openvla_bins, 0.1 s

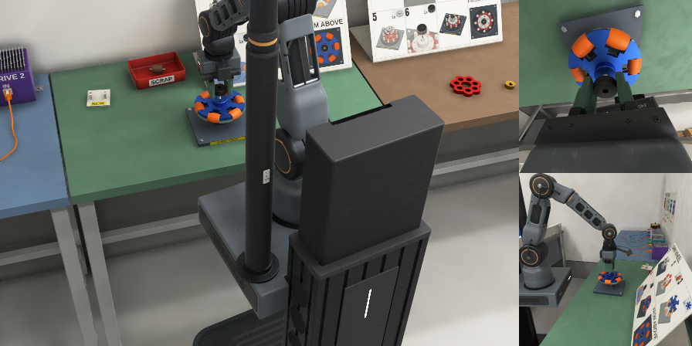R -99 -209 1825, -2 73 68, 95 -20 24, 33. Base. Camera 1207, 2 -73 -68

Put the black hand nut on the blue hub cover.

128 129 130 128 127 126 0 128 128 128
